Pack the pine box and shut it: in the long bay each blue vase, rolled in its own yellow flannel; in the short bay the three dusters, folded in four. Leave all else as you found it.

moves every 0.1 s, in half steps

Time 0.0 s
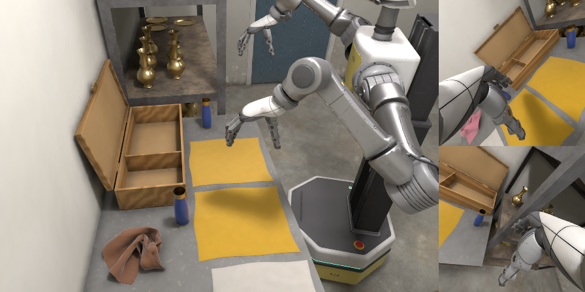C537 R535614550500600500403500522104t509490633i525612635m507613635r489613631e572565630 L522624419500600500598500478104t509510633i525388635m507387635r489387631e609623375

R504498501 L504498501
hold
R502500501
R501500502e496498499 L501498502e502496501
Re494494500 Le504492501
Re494490500 Le506492500
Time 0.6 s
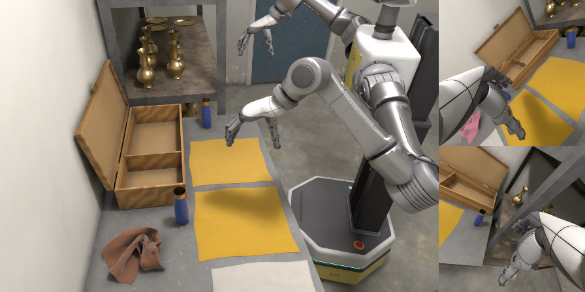C537 R535614550500600500403500522104t509490633i525612635m507613635r489613631e571564630 L522624420500600500598500478104t509510633i525388635m507387635r489387631e609622375

Re492490500 L504500501e506492500
R504500501e492488500 Le508490500
Re490486499 Le508488500
Re490486499 Le508488500
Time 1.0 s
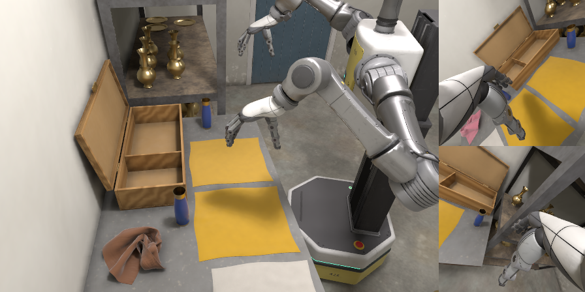C537 R535614550500600500402500522104t509490633i525612635m507613635r489613631e570561630 L522624419500600500598500478104t509510633i525388635m507387635r489387631e611620376

Re490484499 Le510486501
Re490482499 Le512484502
Re488482498 Le512482502
Re488482498 Le511482503
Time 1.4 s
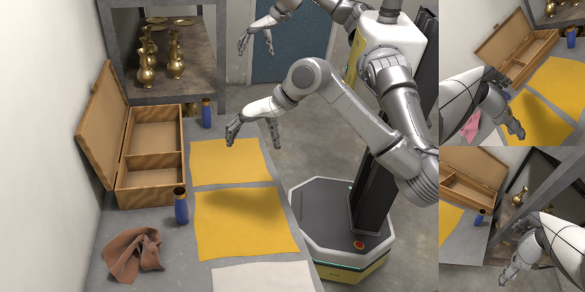C537 R535614550500600500403500522104t509490633i525612635m507613635r489613631e568557630 L522624419500600500598500478104t509510633i525388635m507387635r489387631e614617376

Re488482498 Le511482503
Re489482497 Le511482503
Re489484497 Le511482503
Re489484497 Le511482503
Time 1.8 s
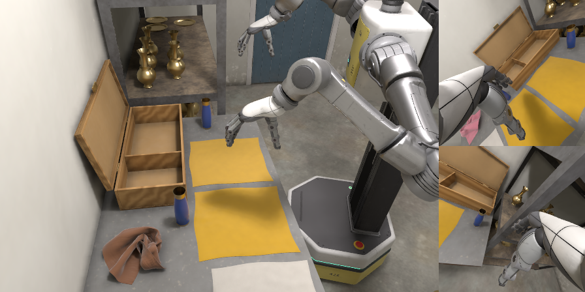C537 R535614550500600500403500522104t509490633i525612635m507613635r489613631e566553630 L522624419500600500598500478104t509510633i525388635m507387635r489387631e616613377

Re489484497 Le511480503
Re489484497 Le511480505
Re489482497 Le511478505
Re489482497 Le511478505
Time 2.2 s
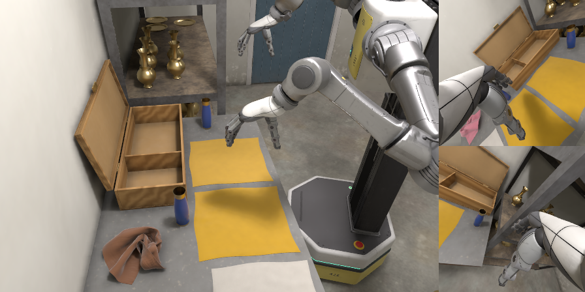C537 R535614550500600500403500522104t509490633i525612635m507613635r489613631e563549630 L522624419500600500598500478104t509510633i525388635m507387635r489387631e619608378

Re489484495 Le511480505
Re491484495 Le508480507
Re490486497 Le508480507
Re491486495 Le508480507
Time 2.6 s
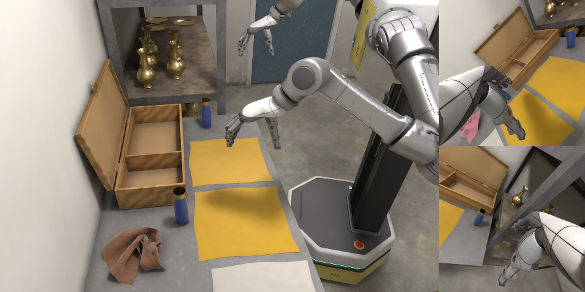C537 R535615550500600500403500522104t509490633i525612635m507613635r489613631e562545629 L522624419500600500598500478104t509510633i525388635m507387635r489387631e622604379

Re493488496 Le506484506
Re495492496 Le505488506
R504496501e496494499 Le501490504
Re496496499
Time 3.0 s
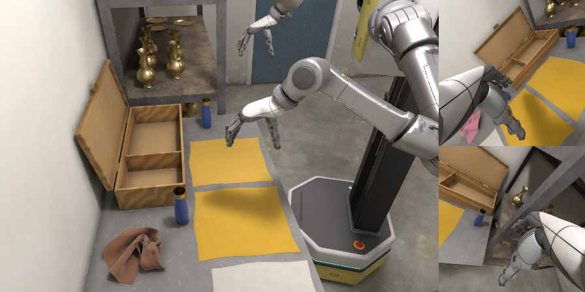C537 R535614550500600500402500522104t509490633i525612635m507613635r489613631e560543628 L522624419500600500598500478104t509510633i525388635m507387635r489387631e623601380

L504496501
hold
hold
hold
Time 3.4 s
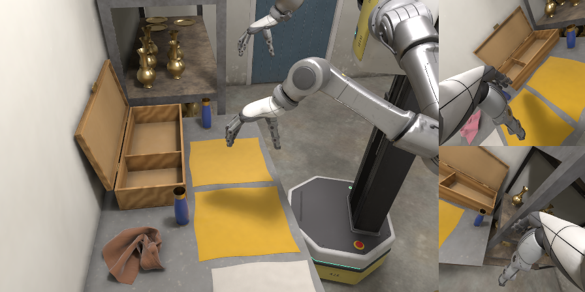C537 R535614550500600500403500522104t509490633i525612635m507613635r489613631e560543628 L522624419500600500598500478104t509510633i525388635m507387635r489387631e624601380

L500498508502498501500t500498500i500502500m500502500r500502500
L499500516508496500500t501495501i500505501m500505500r500505500
L496504526514494502500t501492500i500508500m500509500r500508500
L493510538520490502500t502491500i500509500m500510500r500510500
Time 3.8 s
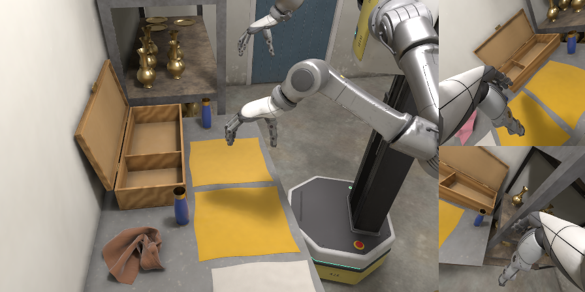C537 R535614550500600500403500522104t509490633i525612635m507613635r489613631e560543628 L521625424499600507598502482093t510503634i525395636m506394635r489393631e623603381

L489516549527488502500t500498500i500501500m500501500r500506500
L487518557529486502500t500486501i500507501m500504500r500506500
L486520560530484503500t500497500i500503500r500501500
L485522562530484503500i500503500m500505500r500503500
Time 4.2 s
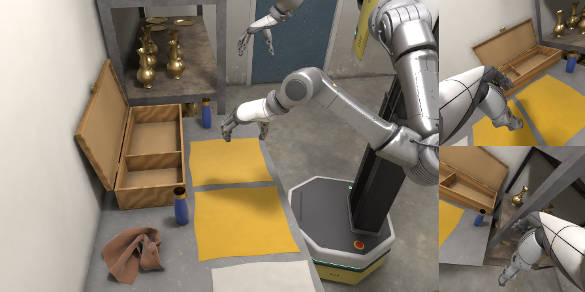C537 R535614550500600500403500522104t509490633i525612635m507613635r489613631e560543628 L517630436496596529600506493078t511494634i525401636m506399635r489399631e621614387

L485524562530486503500t499502499i500498499m500501500
L483526564530486503500t500488500i500505500m500504500
L483528564532486504500t500501500i500500499m500501500
L482528566530484503500t500502500i500501500
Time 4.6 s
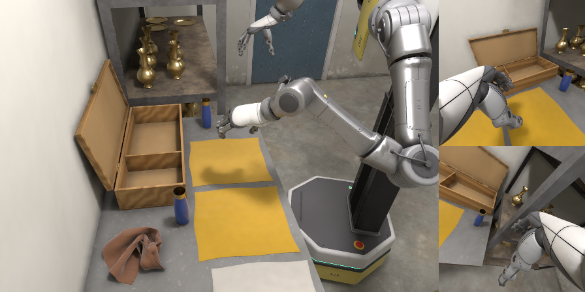C537 R535614550500600500403500522104t509490633i525612635m507613635r489613631e560542628 L513636451490587549600508506074t512492634i525402635m506402635r489401631e620628397

L482528568530484503500
L482530568530484503500e501572586
L480532567530486503500t500501500
L479534569530486503500
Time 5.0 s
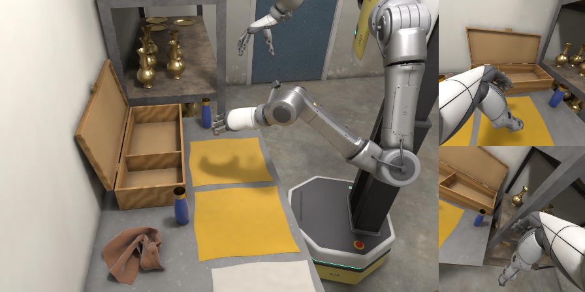C537 R535614550500600500403500522104t509490633i525612635m507613635r489613631e560542628 L508642466483573566598507518079t511496634i525401635m506401635r489401631e620643414

L480534571530484503500
L480534571530484503500
L479536571530484503500
L478536573530486503500
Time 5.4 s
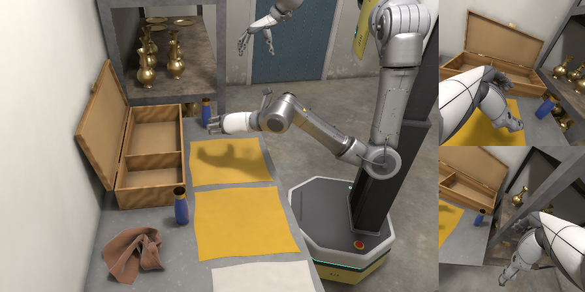C537 R535614550500600500403500522104t509490633i525612635m507613635r489613631e560542628 L502649482473556578595503531079t511497634i525401635m506401635r489401631e621654435

L477536575526488504500
L475536574522490504500e500518569
L474538578519492506500e489508530
R502498501 L472540577515496505500e479502513
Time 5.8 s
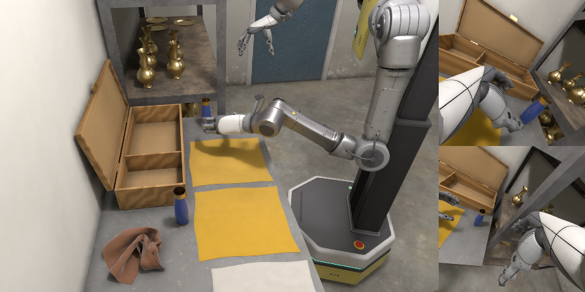C537 R535614550500600500403500522104t509490633i525612635m507613635r489613631e560542628 L496656496467543584593500537079t511497634i525401635m506401635r489401631e621659450

L474538572513498506500e473502513
L477532562511498505500e474502515
L485522543508498502500e479502515
L492514527504500501500e486500511
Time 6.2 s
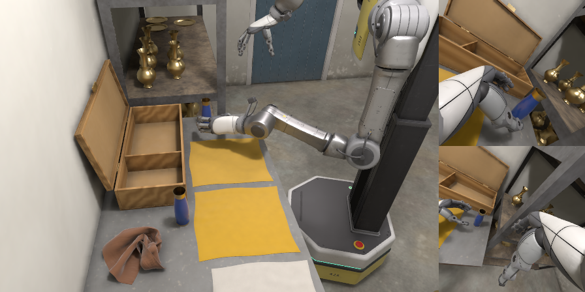C537 R535614550500600500403500522104t509490633i525612635m507613635r489613631e560542628 L491663510465535587593500538079t511497634i525401635m506401635r489401631e617659453

L498506512e492500506
Le495500503
hold
hold
L502498501
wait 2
L502496501
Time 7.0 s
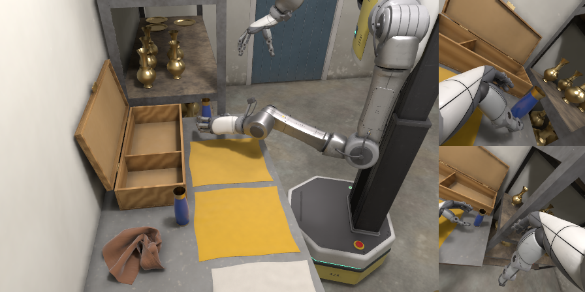C537 R535614550500600500403500522104t509490633i525612635m507613635r489613631e560542628 L490664511465535587593500537079t511497634i525401635m506401635r489401631e616659453

hold
hold
hold
L498502512
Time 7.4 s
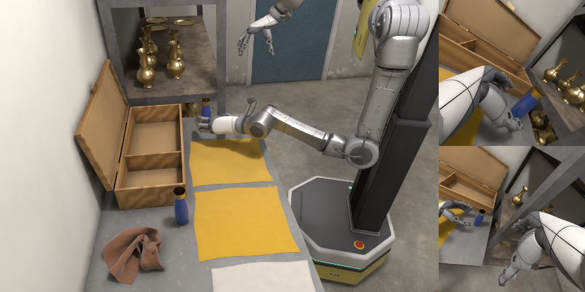C537 R535614550500600500403500522104t509490633i525612635m507613635r489613631e560542628 L490664511465535587593500537079t511497634i525401635m506401635r489401631e616659453

L492508527
L485514542
L483518549
L486516546
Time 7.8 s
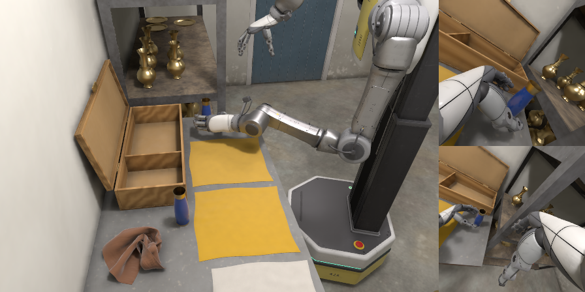C537 R535614550500600500403500522104t509490633i525612635m507613635r489613631e560542628 L487667520465535587593500537079t511497634i525401635m506401635r489401631e613660461

L490510534
L494504519
hold
hold
hold
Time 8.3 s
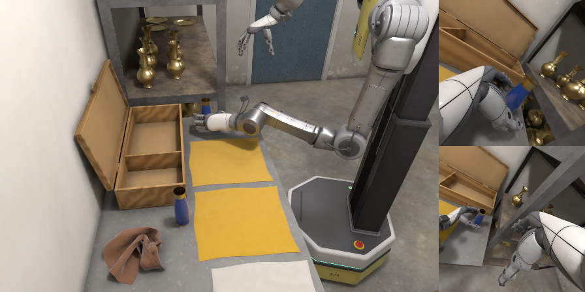C537 R535614550500600500403500522104t509490633i525612635m507613635r489613631e560542628 L485669523465535587593500537079t511497634i525401635m506401635r489401631e611660466

Lt500499500i500501500m500502500r500502500
Lt501496500i500505500m500505500r500505500
Lr500505500
Lt501496500i500505500m500505500r500505500
Lt501496500i500505500m500505500r500505500
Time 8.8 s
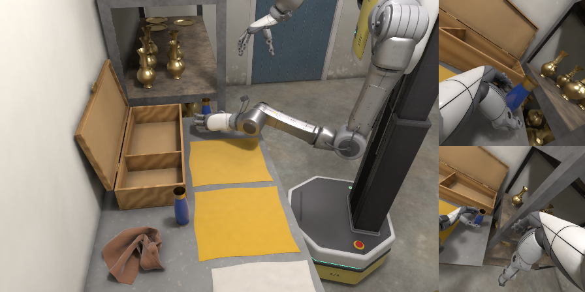C537 R535614550500600500403500522104t509490633i525612635m507613635r489613631e560542628 L485669523465535587593500537071t511493634i525406635m506406635r489406631e611660466

Lt501496500i500505500m500505500r500505500
Lt501496500i500505500m500505500r500505500
Lt501496500i500505500m500505500r500505500
Lt501495500i500505500m500505500r500505500
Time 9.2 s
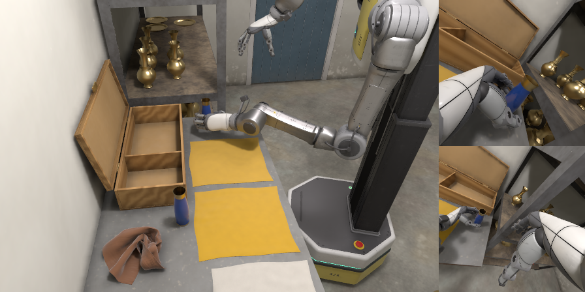C537 R535614550500600500403500522104t509490633i525612635m507613635r489613631e560542628 L485669523465535587593500537060t512488634i525412635m506412635r489412631e611660466

Li500505500m500505500r500505500
Lt501496500i500505500m500505500r500505500
Lt501496500i500505500m500505500r500505500
Lt501496500i500505500m500505500r500505500
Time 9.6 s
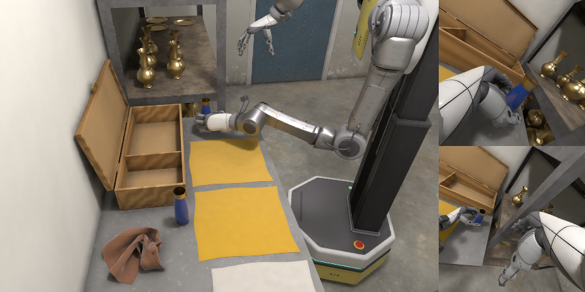C537 R535614550500600500403500522104t509490633i525612635m507613635r489613631e560542628 L485669523465535587593500537050t513484634i525418635m506418635r489418631e611660466

Lt501496500i500505500m500505500r500505500
Lt501496500i500505500m500505500r500505500
Lt501496500i500505500m500499500r500505500
Lt501496500i500505500m500498500r500505500
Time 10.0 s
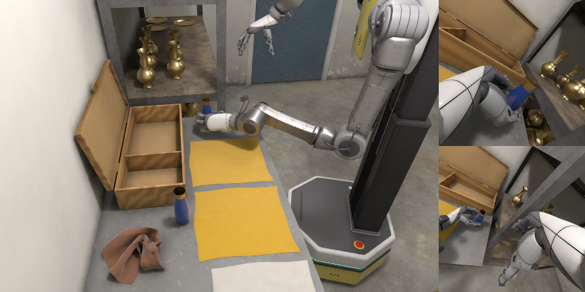C537 R535614550500600500403500522104t509490633i525612635m507613635r489613631e560542628 L485669523465535587593500537039t514479634i525425635m506423636r489425631e611660466

Lt500500501i500505500r500505500
Lt500501500i500506500r500499500
Lt500493499i500503499m500503499r500501500
Lt501485497i499504498m500505499r500502499
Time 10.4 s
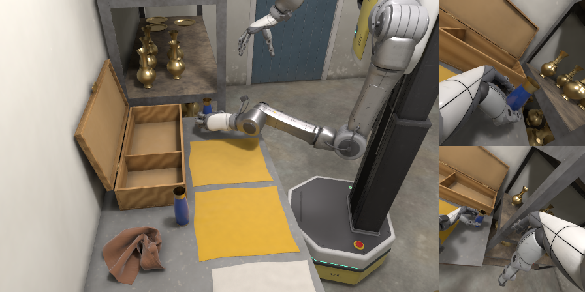C537 R535614550500600500403500522104t509490633i525612635m507613635r489613631e560542628 L485669523465535587593500537039t514480634i525429636m506421635r489426631e611660466

Lt502479496i499507498m500506499
Lt501482496i499508498m500504499
Lt501482496i499510497m500504499
Lt501483496
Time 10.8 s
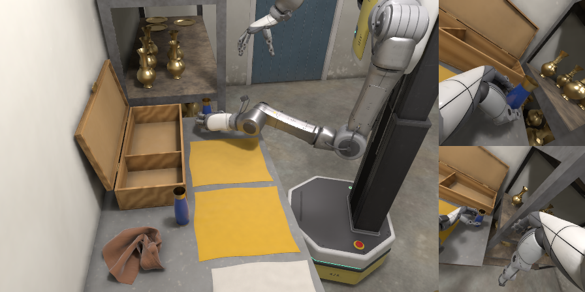C537 R535614550500600500403500522104t509490633i525612635m507613635r489613631e560542628 L485669523465535587593500537034t514476634i525428635m506424635r489426631e611660466

Lt501483497m500505499
Lt501483497i499510498
L502496499t501483496
L505486497498500499500t501483496m500504499
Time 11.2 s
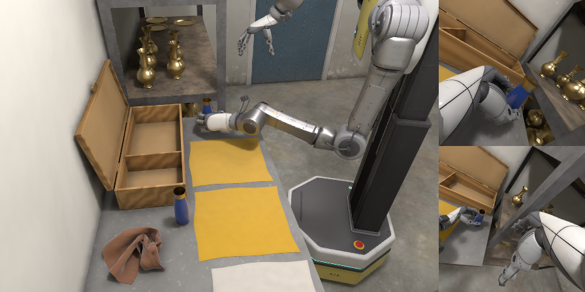C537 R535614550500600500403500522104t509490633i525612635m507613635r489613631e560542628 L485669523465535587593500537034t514476634i525429635m506424635r489426631e612660466

L507472492494500498500t501483496e493498488
L508452486490502497500t501483496e485496468
L513438479485502495500t501483496e478494456
L518452470477504493500t501483496e477492451
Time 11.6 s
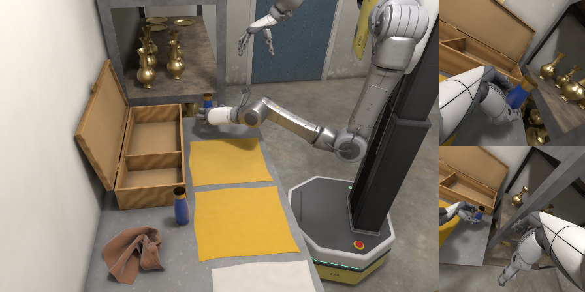C537 R535614550500600500403500522104t509490633i525612635m507613635r489613631e560542628 L487660520466542584593500537034t514476634i525429636m506424635r489426631e610660460

L519474464471506491500t501483496
L520486462469506491500t501483496
L520488460469506491500t501483496
L519490458469506491500t501483496
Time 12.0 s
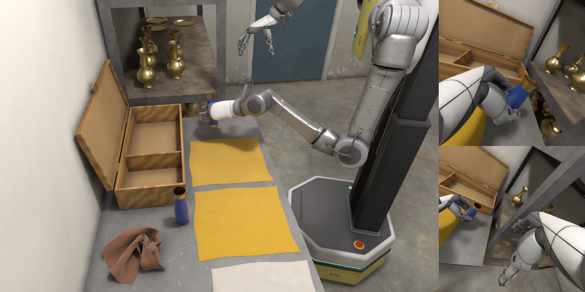C537 R535614550500600500403500522104t509490633i525612635m507613635r489613631e560542628 L491657511473561574594501533034t514476634i525429636m506424635r489426631e606657449

L520490456467508490500t501483496
L522490456467508490500t501483496
L521492458469506491500t501483496
L521492458469506491500t500483496
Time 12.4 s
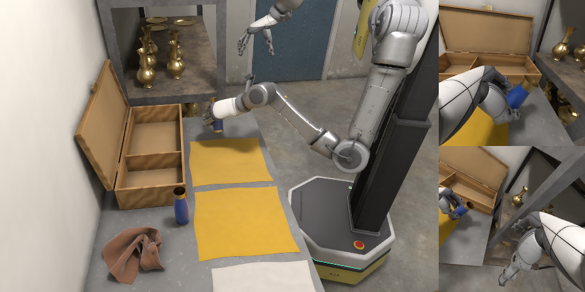C537 R535614550500600500403500522104t509490633i525612635m507613635r489613631e560542628 L496657501481579559596502529034t514476634i525429636m506424635r489426631e601653438

L520492460467506490500t500483496
L520494462467506490500t500483496
L519494464467506490500t500483496e465472462
L519496466467506490500t500483496
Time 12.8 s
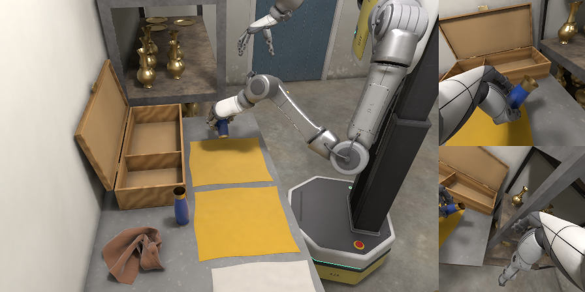C537 R535614550500600500403500522104t509490633i525612635m507613635r489613631e560542628 L500657492489591539597501525034t514476634i525429636m506424635r489426631e596648430

L518496468467506492500t500483496
L518502470469506493500t500483496
L517508472469506493500t500483496
L516512474466504494500t500483496
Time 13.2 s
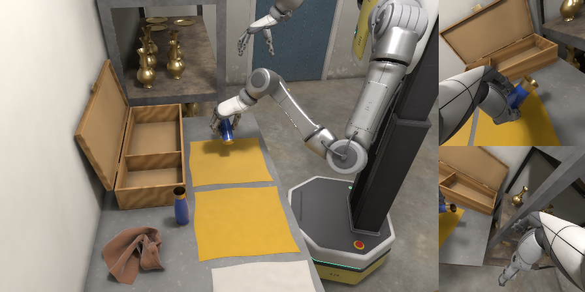C537 R535614550500600500403500522104t509490633i525612635m507613635r489613631e560542628 L504658484496599517598501520034t514476634i525429636m506424635r489426631e591643425

L516516476466504494500t500483496
L516520474466506494500t500483496
L516524474466506494500t500483496
L516528476468504495500t500483496
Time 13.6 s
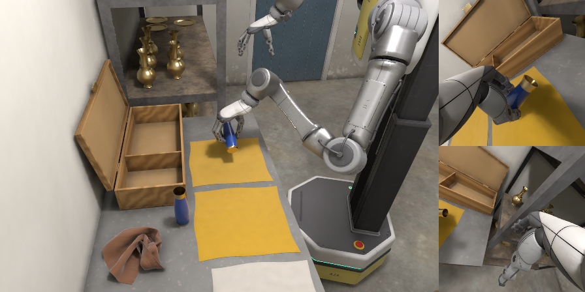C537 R535614550500600500403500522104t509490633i525612635m507613635r489613631e560542628 L507663477500600492599501516034t514476634i525429636m506424635r489426631e588641422

L515528479468504495500t500483496
L514528481470504495500t500483496
L513524485475504494500t500483496e487492496
L509518490482502497500t500483496
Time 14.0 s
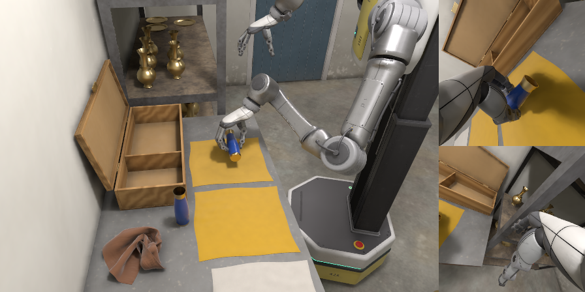C537 R535614550500600500403500522104t509490633i525612635m507613635r489613631e560542628 L510670472503596471599501513034t514476634i525429636m506424635r489426631e587639421

L506510494490502499500t500483496
L504502499496502499500t500483496
Lt500483496
L501496502t500483496
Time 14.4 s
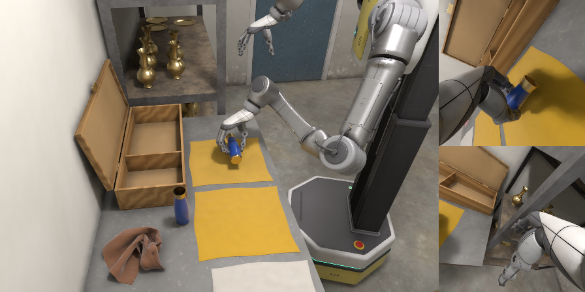C537 R535614550500600500403500522104t509490633i525612635m507613635r489613631e560542628 L510671470504594466599500512034t514476634i525429636m506424635r489426631e586639421

Lt500483496
L502498501t500483496
L502502501t500483496
L502506501t500483496
L504508501t500483496
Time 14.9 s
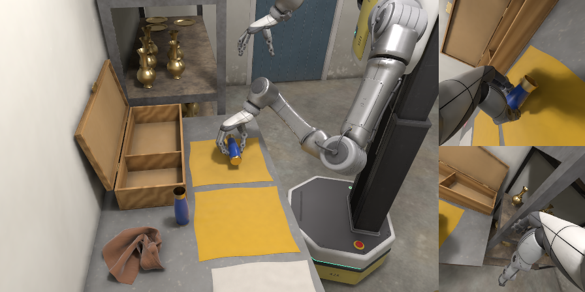C537 R535614550500600500403500522104t509490633i525612635m507613635r489613631e560542628 L510673470504594466599500512034t514476634i525429636m506424635r489426631e586639421

L504508499t500483496
L502508499t499483496
L502508501t499483496
L502508501t499483496
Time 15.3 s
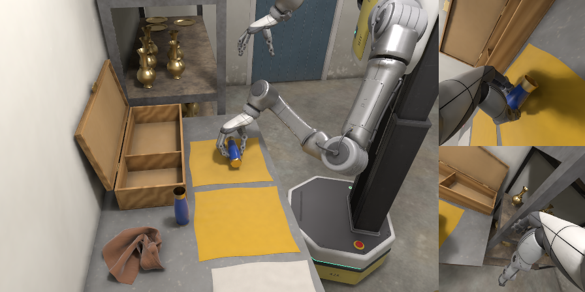C537 R535614550500600500403500522104t509490633i525612635m507613635r489613631e560542628 L510675470504594466599500512034t514476634i525429636m506424635r489426631e587640421

L502508501t499483496
L502508499t499483496
L504508499t499483496
L502508501t499483496
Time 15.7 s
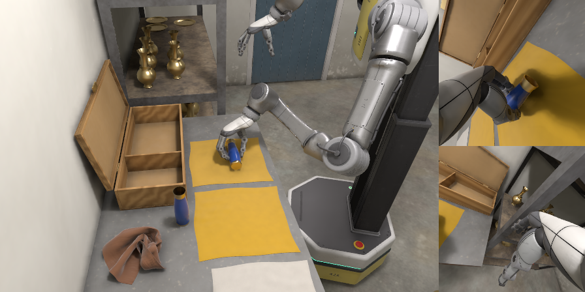C537 R535614550500600500403500522104t509490633i525612635m507613635r489613631e560542628 L511677470504594466599500512034t514476634i525429636m506424635r489426631e588640421

L502506501t499483496
Lt499483496
Lt499483496r500502500
Lt499483496
Lt499484496i499509497
Lt499492499i500504499m500502500r500501500
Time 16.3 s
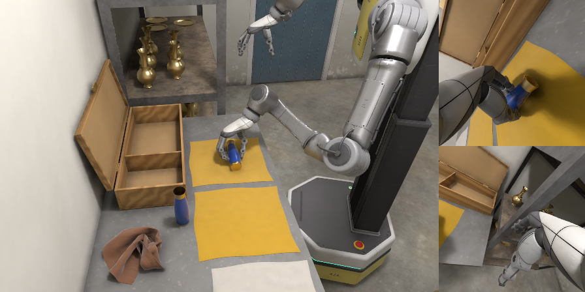C537 R535614550500600500403500522104t509490633i525612635m507613635r489613631e560542628 L511678470504594466599500512034t514476634i525429635m506424635r489426632e589640421

Lt500501500i500500501m500500501r500500499
Li500499500m500499500r500499500
hold
Lt500500499i500499499m500499499r500499500
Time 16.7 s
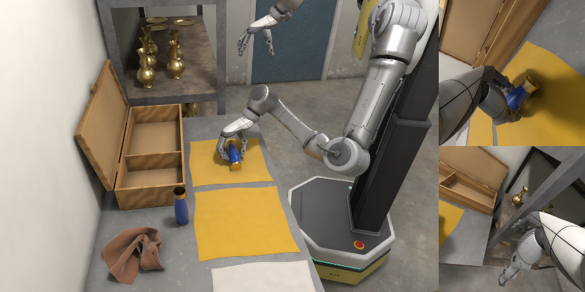C537 R535614550500600500403500522104t509490633i525612635m507613635r489613631e560542628 L511678470504594466599500512037t514478634i525427636m506423635r489425632e589640421

Lt500501500i500498500m500498500r500498500
Lt499505500i500494500m500495500r500494500
Lt499508500i499487500m500491500r500490500
Lt498509500i500486500m500489500r500488500
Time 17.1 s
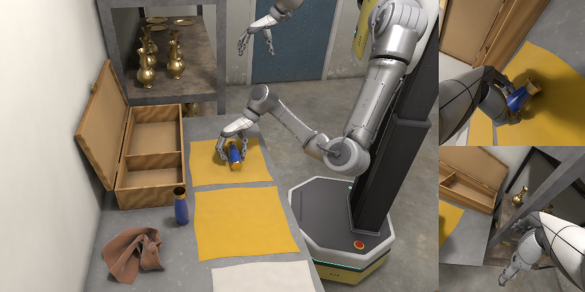C537 R535614550500600500403500522104t509490633i525612635m507613635r489613631e560542628 L511678470504594466599500512051t513484634i525418636m506416635r489417632e589640421

Lt499509500i500487500m500488500r500488500
Lm500492500
Lt500503500m500496500
hold
Lr500499500
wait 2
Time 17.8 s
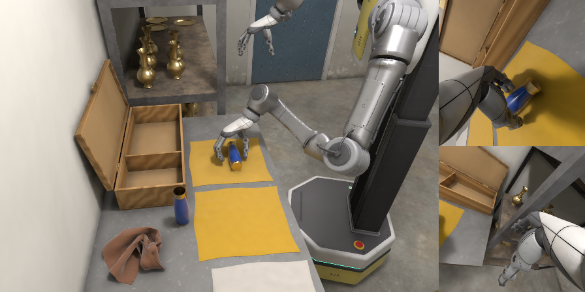C537 R535614550500600500403500522104t509490633i525612635m507613635r489613631e560542628 L511678470504594466599500512068t512491634i525408636m506407635r489407632e589640421

L502484501
L502468499502500501500
L506442495506502502500e491482483
L511428491510506501500
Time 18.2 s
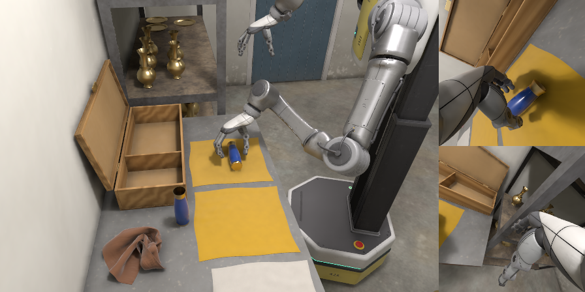C537 R535614550500600500403500522104t509490633i525612635m507613635r489613631e560542628 L511672469503595468599501512068t512491634i525408636m506407635r489407632e588638419

L518444481516510501500
L530472469523512499500
L551488457527514500500
L568494449529514500500
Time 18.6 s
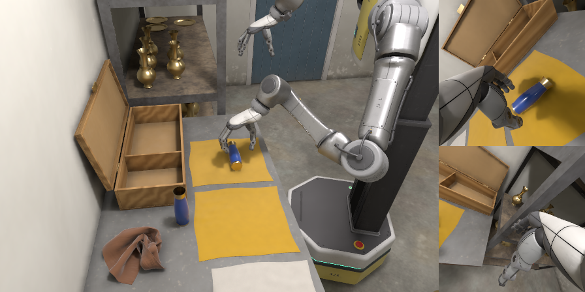C537 R535614550500600500402500522104t509490633i525612635m507613635r489613631e560542628 L517664463501599483600499503068t512491634i525408636m506407635r489407632e599633407

L579498447531516501500
L579500447532516499500
L568512454527514500500
L552526466523512499500
